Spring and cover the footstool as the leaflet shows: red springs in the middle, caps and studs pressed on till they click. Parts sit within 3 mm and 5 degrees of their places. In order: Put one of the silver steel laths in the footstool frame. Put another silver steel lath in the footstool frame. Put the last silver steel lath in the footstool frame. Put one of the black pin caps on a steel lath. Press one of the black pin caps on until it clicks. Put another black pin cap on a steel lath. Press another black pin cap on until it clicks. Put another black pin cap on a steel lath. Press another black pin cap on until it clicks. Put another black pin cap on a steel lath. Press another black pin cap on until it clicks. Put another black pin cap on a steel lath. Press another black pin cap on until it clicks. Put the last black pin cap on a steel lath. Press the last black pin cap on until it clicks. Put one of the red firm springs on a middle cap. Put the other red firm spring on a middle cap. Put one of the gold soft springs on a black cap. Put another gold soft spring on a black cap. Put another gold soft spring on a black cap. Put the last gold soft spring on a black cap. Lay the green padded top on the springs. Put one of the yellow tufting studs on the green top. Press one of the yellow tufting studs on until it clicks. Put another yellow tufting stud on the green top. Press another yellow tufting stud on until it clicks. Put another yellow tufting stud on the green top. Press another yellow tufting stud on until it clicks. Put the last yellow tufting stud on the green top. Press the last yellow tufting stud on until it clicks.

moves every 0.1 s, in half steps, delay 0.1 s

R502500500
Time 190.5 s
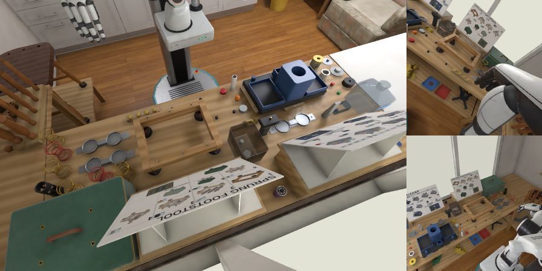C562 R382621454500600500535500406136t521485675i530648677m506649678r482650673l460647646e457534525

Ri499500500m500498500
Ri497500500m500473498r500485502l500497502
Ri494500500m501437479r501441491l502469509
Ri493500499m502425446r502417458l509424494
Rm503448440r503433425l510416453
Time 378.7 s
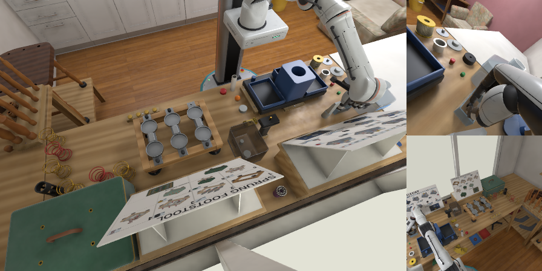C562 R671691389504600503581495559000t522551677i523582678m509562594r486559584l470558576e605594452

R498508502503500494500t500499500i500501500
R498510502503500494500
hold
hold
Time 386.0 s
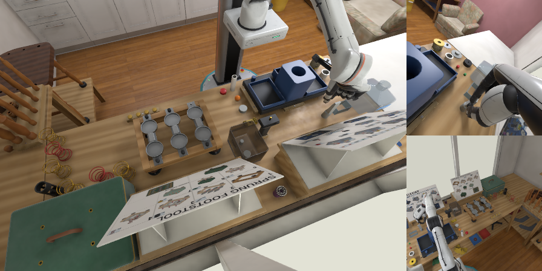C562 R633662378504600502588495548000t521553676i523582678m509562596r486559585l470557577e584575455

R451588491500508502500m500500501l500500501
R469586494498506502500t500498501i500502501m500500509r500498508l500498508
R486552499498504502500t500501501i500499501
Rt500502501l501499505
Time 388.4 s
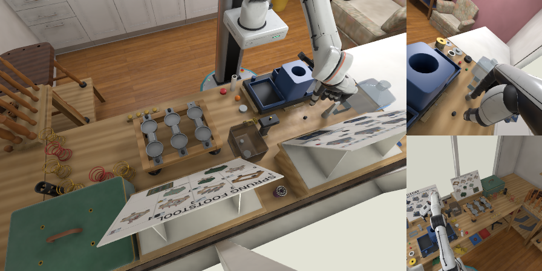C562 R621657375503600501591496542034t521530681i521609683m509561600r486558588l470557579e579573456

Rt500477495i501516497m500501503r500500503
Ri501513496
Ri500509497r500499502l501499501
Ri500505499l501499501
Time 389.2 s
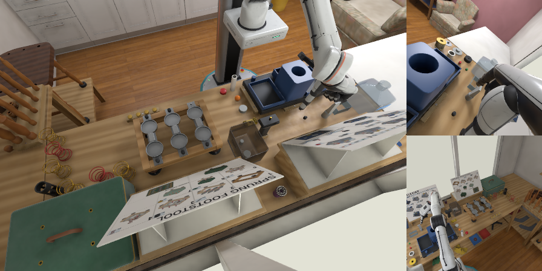C562 R621657375503600501591496542100t521484675i521647677m509562605r486557594l470555584e579573456

Rt500515501i500489501
Rt500512500i500493499
Rt500510499i500495498
Rt500512500i500493499
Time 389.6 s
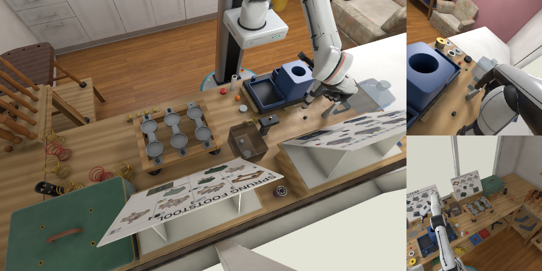C562 R621657375503600501591496542075t522501677i522633679m509562605r486557594l470555584e579573456

Rt500513500i500489500
Rt500512500i500487500
Rt500510496i500488500
Rt500508491i500488492
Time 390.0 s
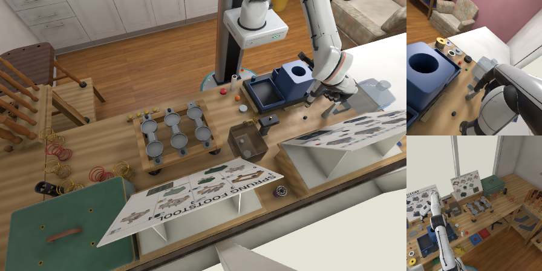C562 R621657375503600501591496542053t521517677i522621678m509562605r486557594l470555584e579573456

Rt501509483i500488485
Rt501505488i502488481
Rt501503491i502490487
Rt501507494i502490494
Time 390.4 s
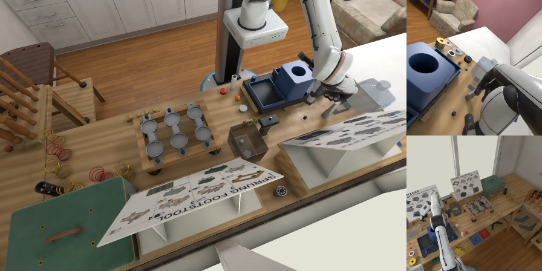C562 R621657375503600501591496542032t523529661i522603662m509562605r486557594l470555584e579573456

Rt502512495
Rt501510497i501495500
hold
Rt499495500i500497500
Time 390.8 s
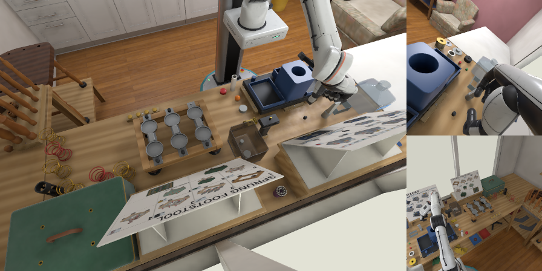C562 R621657375503600501591496542016t524540655i525593656m509562605r486557594l470555584e579573456

Rt499497500i500496499m500500497r500500497l500501498
Rt500501500i499500500m499500500r500499500l500500501
Rt501503500i500500499m500500501r500500501l500500501
Rt501504500i500502500m500500502
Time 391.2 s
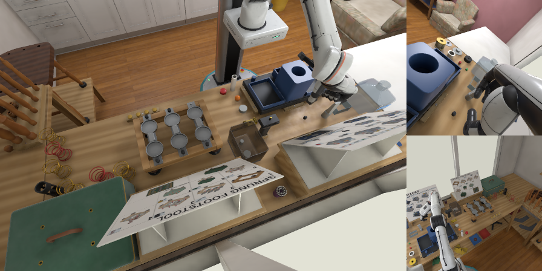C562 R621657375503600501591496542016t524538655i525589656m509562604r486557592l470556583e579573456

hold
hold
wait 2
R500496502
hold
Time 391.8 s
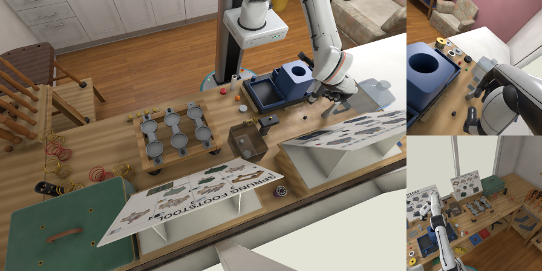C562 R621657375503600501591496542013t525542655i525591656m509562606r486557594l469556585e579573456

hold
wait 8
R498496502
hold
hold
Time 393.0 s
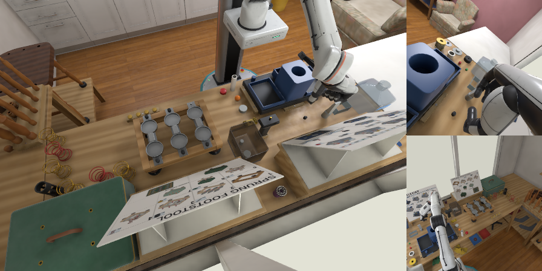C562 R621657375503600501591496542013t525542655i525591656m509562606r486557594l469556585e579572456

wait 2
R502508502
R506538503500504500500
R509570504500506502500
R509588504499508504500
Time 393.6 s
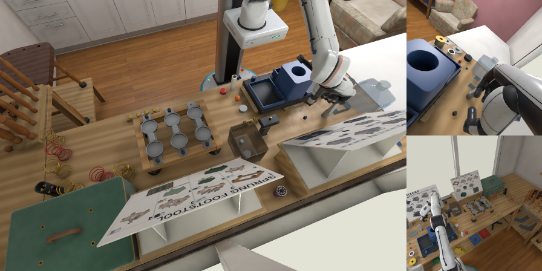C562 R621663375503600502592497540013t525542655i525591656m509562606r486557594l469556585e579573455

R509594504497510504500
R510590502496508501500
R509578504496508501500
R507560503
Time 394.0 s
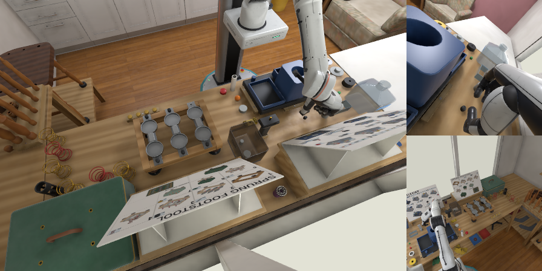C562 R624683375501600501594499534013t525542655i525591656m509562606r486557594l469556585e581578452

R504542503498504500500
R502520502
hold
hold
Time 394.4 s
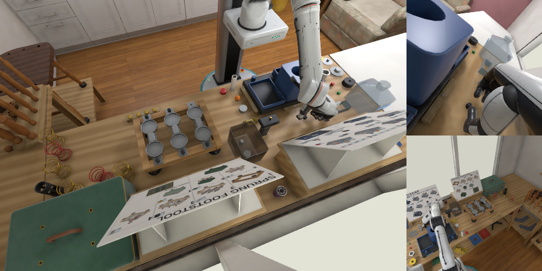C562 R625691375500600501595500532013t525542655i525591656m509562606r486557594l469556585e581581451

hold
R498512500498500500500
R498522500498500502500
R500526502
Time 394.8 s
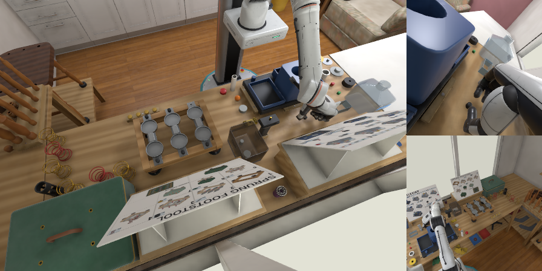C562 R625693375500600500595500532013t525542655i525591656m509562606r486557594l469556585e581581451

R502520502
R500516502
R498512502
hold
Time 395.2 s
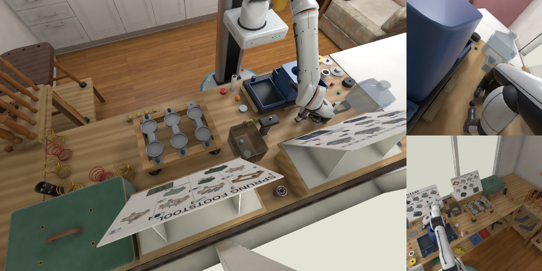C562 R625697375500600500595501532013t525542655i525591656m509562606r486557594l469556585e582584450

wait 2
Rt500502500i500498501
Rt500504500i500496501
Ri500495500
Rt500503500i501495500
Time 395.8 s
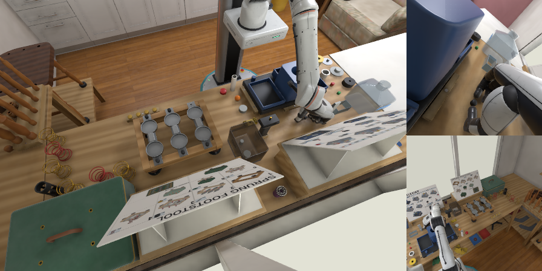C562 R625698375500600500595500532011t525544655i525590657m509562606r486557594l469556585e582584449

Rt500503500i501495500
Ri501495500
Rt500503500i500495500
Rt500503500i500495500
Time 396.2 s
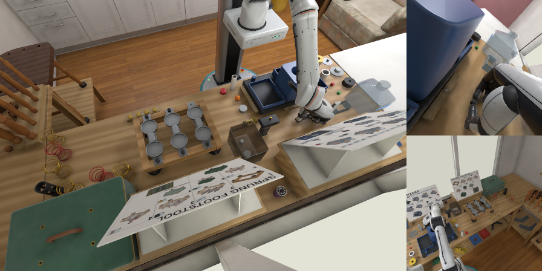C562 R625698375500600500595500532004t525548655i526583657m509562605r486557594l469556585e582584449

Rt500500499i500499499m500500499r500500499l501500499
Rt500502498i500498498m500500496r500500496l501500496
R500498500m500499495r500500496
R500486500t500504499i500497499m500500495r500500496l501501496
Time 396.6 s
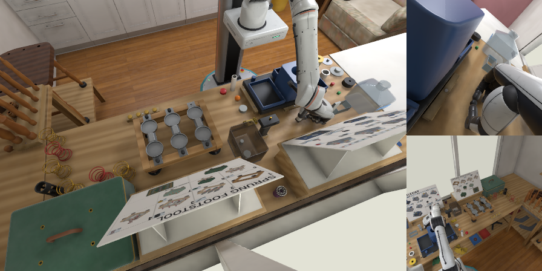C562 R625698375500600500595501532003t524548654i526582656m509562604r486557592l470556583e582584449

R500472502500502500500m500500495r500500496l501501496
R498452502500514500500m500500496r500500496
R496436501500528500500i501496499m500500496r500501496l500501497
R491428502500536500500m500500496r500501496l500501497
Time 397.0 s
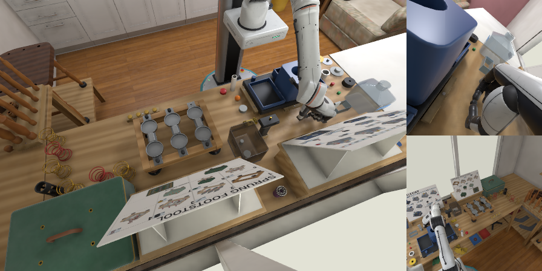C562 R625692375500600500596501527002t524549654i526581656m509562597r486557587l470557578e581580452

R487426504500538500500
R481430505500536500500m500501497r499502498l500501498
R473430503498536500500
R465438503498536500500
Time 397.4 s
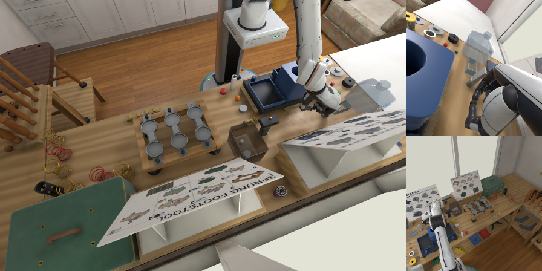C562 R623679375500600500600500503002t524549655i526581657m509562593r486558583l470558575e578565461

R456444504500536500500t501504498r500501499
R446452504500536500500
R440460505500536500500
R434470506500536500500
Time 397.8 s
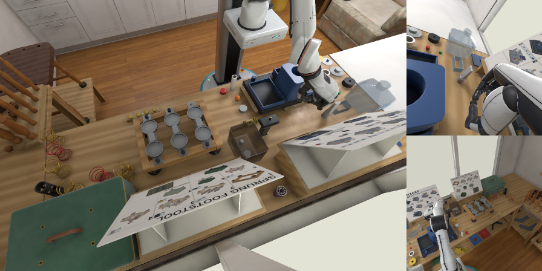C562 R612664376500600499596500472002t525549654i526581657m509563592r486560582l469559574e574554473

R432480505500536502500
R428488505500536502500
R429494507500536502500
R429498507500536502500
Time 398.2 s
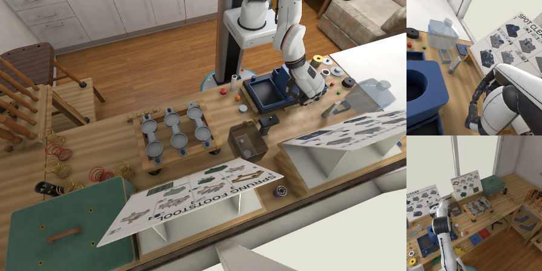C562 R599660377500600499586499448002t525549654i526581657m509563592r486560582l469559574e569547482

R430500505500534502500
R428502505500534502500
R429504507500536502500
R429502507500536502500
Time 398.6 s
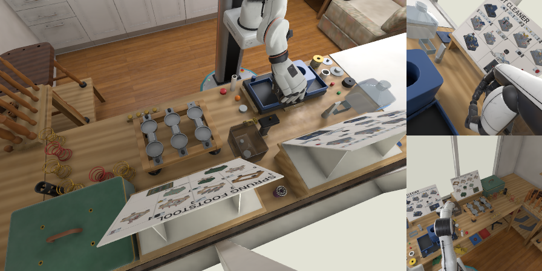C562 R581660377501600499565499424002t525549654i526581657m509563592r486560582l469559574e565544488

R428504505500536502500
R428504505500536502500
R429504507502536502500
R429502507501536504500
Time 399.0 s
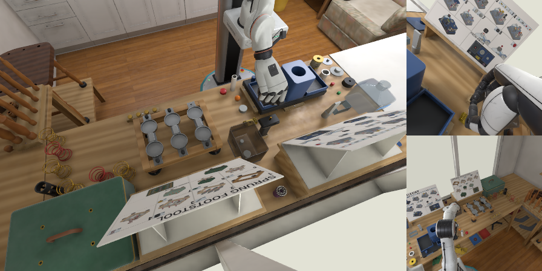C562 R566661378501600499542499409002t525549654i526581657m509563592r486560582l469559574e563542492

R430502505499536504500
R430504503500536502500
R428506505500536502500
R430504505499536504500
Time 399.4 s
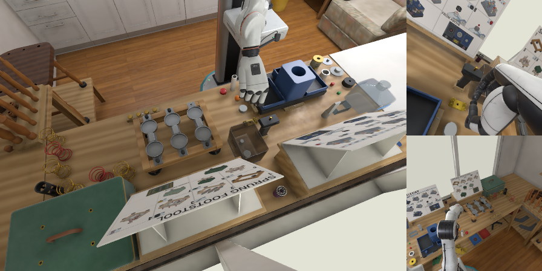C562 R549662379501600500514500401002t525549654i526581657m509563592r486560582l469559574e561541494

R430502505501536504500
R430504505502536502500
R430506505500536502500
R428504505499536504500
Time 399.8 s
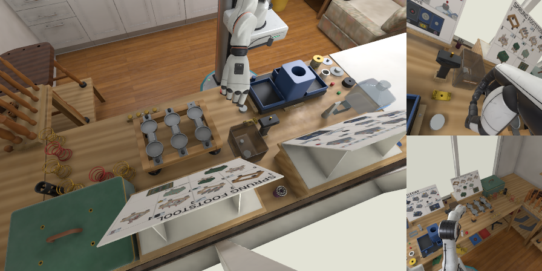C562 R534663380501600500486500401002t525549654i526581657m509563592r486560582l469559574e559542495

R432502503501534504500
R432504503501534504500
R430504505501534504500
R430504505502534502500
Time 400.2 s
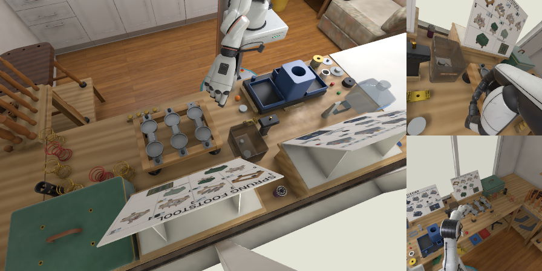C562 R518664381501600499459500409002t525549654i526581657m509563592r486560582l469559574e557543493

R426504504502536502500
R428504505501536504500
R428504505501538504500
R426504504501538504500t500503500i500496498m500501500
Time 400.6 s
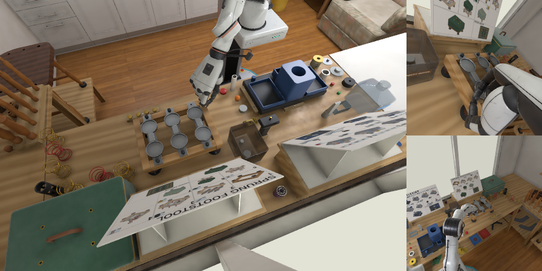C562 R503666381502600500437501423002t525549654i526581657m509563592r486560582l469559574e553545490

R428508505501536504500
R436512504501532504500
R446514504502528502500
R467508502502518502500
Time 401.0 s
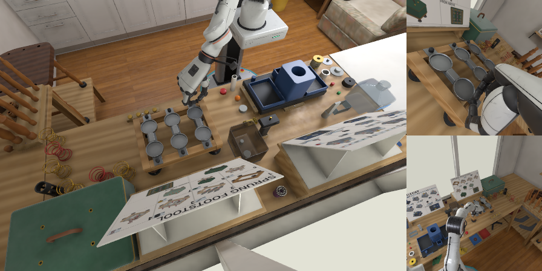C562 R489667382502600499420501441003t524548655i526581657m509563592r486560582l469559574e549549485

R490502500501508504500
hold
hold
R500498502
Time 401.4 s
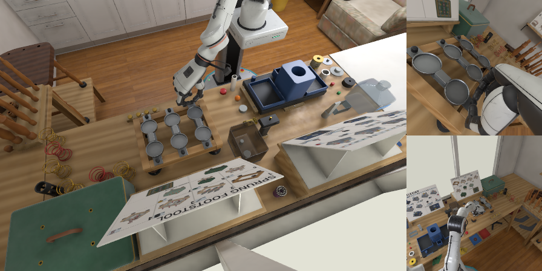C562 R483669382501600500413500450003t524548655i526581657m509563592r486560582l469559574e548551482

hold
R500500502
R497502504
R495506503
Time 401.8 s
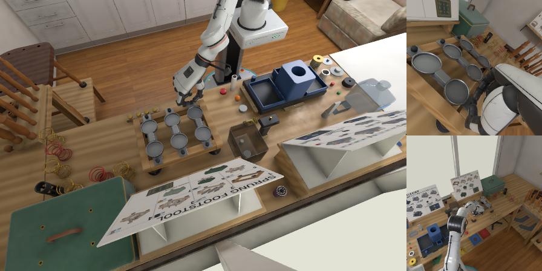C562 R483669382500600500413500450003t524548655i526581657m509563592r486560582l469559574e548551482

R497508504
R500508502
R500506502
R502504502
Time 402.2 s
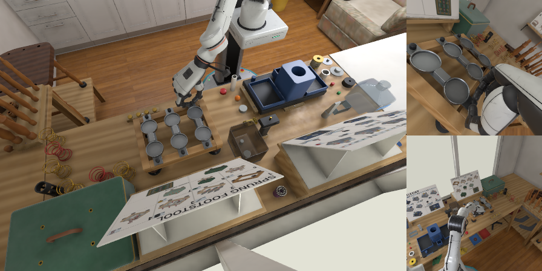C562 R482671383500600500413500450003t524548655i526581657m509563592r486560582l469559574e547551481

R502502502
hold
hold
hold
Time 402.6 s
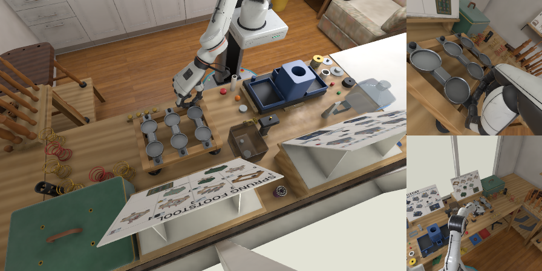C562 R482672383500600500413500450003t524548655i526581657m509563592r486560582l469559574e547552481

hold
hold
R504496503
hold
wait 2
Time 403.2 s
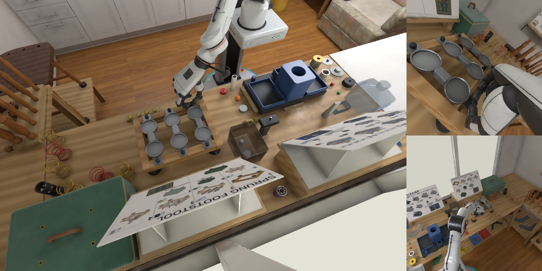C562 R482672383500600500413500450003t524548655i526581657m509563592r486560582l469559574e547552481

Rt500502499i500498499
Rt500501500i500499500
Rt500499500i500501500
Rt500498500i500501500
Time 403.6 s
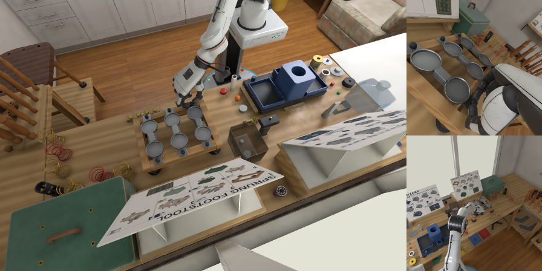C562 R482672383500600500413500450003t524548655i526581657m509564592r486560582l469559574e547552481

Rt500497500i500502500
Rt500497500i499503500
Rt500494499i499509499m500499504r500499503l500499502
Rt500496499i499507499m500499508r500496505l501497504
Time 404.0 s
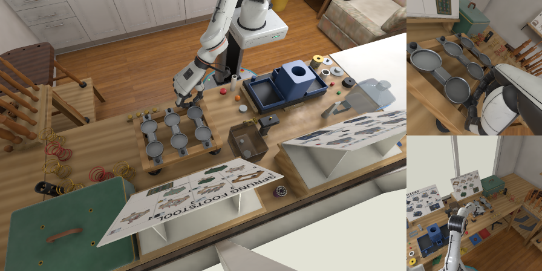C562 R482672383500600500413500450008t524545655i525585657m509563592r486560582l469559574e547552481

Rm500499510r500496505l500499504
Rm500499508r500498505l500499502
Rt500501500l500500502
Rm499500503r500500503l501500502
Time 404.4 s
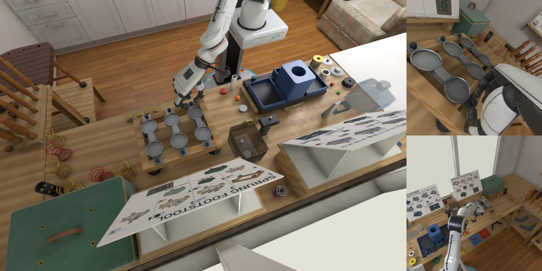C562 R482672383500600500413500450014t524541654i524591656m509561603r486555589l469556579e547552481

Rr500500503l501500502
Rl500500502
R502492502r500501502l500500502
R502480502l500500502
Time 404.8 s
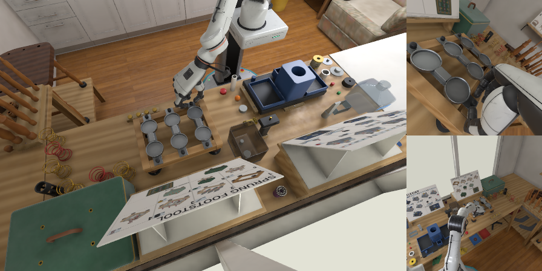C562 R482672383500600500413500450013t524542654i524592656m508561605r486556592l469556581e547552481

R498474500r500501502l501500502
R489480494
R481492490l501499502
R478498488
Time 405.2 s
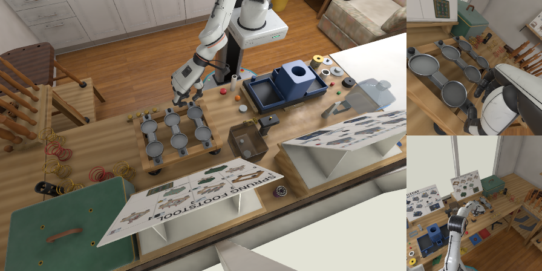C562 R481668382500600500413500450013t524542654i524592656m508561605r486557594l470556584e547551482

R481500490
R491498496
hold
R502496502
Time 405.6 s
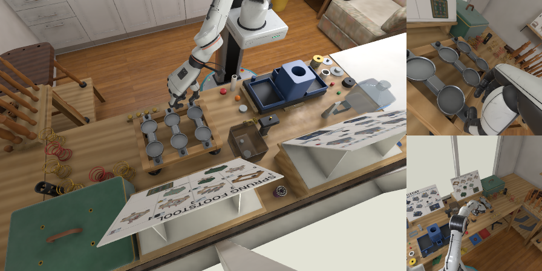C562 R477668380500600500413500450013t524542654i524592656m508561605r486557594l470555585e545553480

hold
R502500502
R502510502
R502518502
R500520502
